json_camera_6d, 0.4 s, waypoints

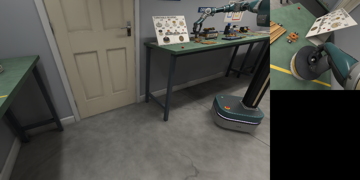R 745 -706 1503, 0 87 48, -93 18 -32, 46, tips 15 16 124, 24 77 125, 6 77 126, -10 43 56, -22 42 51. Base. Camera 1100, -2 -87 -50
{"arm": {"position": [0.745, -0.706, 1.503], "rotation": [0.370, 0.451, -0.812, -0.929, 0.179, -0.324], "gripper": 0.046, "thumb": [0.015, 0.016, 0.124], "index": [0.024, 0.077, 0.125], "middle": [0.006, 0.077, 0.126], "ring": [-0.010, 0.043, 0.056], "little": [-0.022, 0.042, 0.051]}, "base": [0.000, 0.000, 0.000]}

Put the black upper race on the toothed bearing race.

{"arm": {"position": [0.744, -0.704, 1.504], "rotation": [0.371, 0.452, -0.812, -0.929, 0.178, -0.325], "gripper": 0.031, "thumb": [0.019, 0.059, 0.110], "index": [0.022, 0.055, 0.120], "middle": [0.006, 0.055, 0.118], "ring": [-0.010, 0.043, 0.056], "little": [-0.022, 0.042, 0.051]}, "base": [0.000, 0.000, 0.000]}
